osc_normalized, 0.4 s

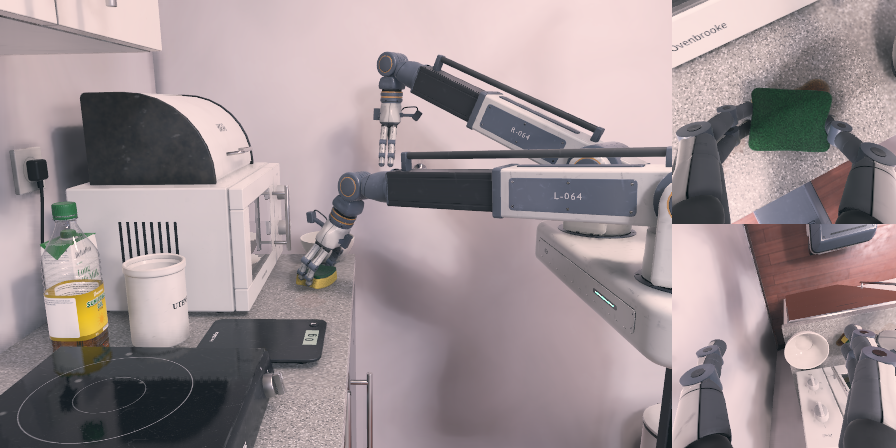R 472 -513 278, 4 0 -100, 15 99 0, 126, tips 0 -75 146, 12 74 147, -12 74 147. L 654 -266 32, 41 -23 -88, -49 -87 0, 74, tips 0 50 145, 12 -40 147, -12 -41 147. Camera 535 964 426, 6 -97 -22, -100 -5 -2

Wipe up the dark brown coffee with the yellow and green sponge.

[0.000, 0.000, 0.000, 0.000, 0.000, 0.000, -1.00, 0.000, 0.000, 0.000, 0.000, 0.000, 0.000, 0.000, 0.000, 0.000, -0.036, -0.212, -0.039, 0.004, 0.003, -0.009, 0.07, 0.000, 0.000, 0.000, 0.000, 0.000, 0.000, 0.000, 0.000, 0.000]
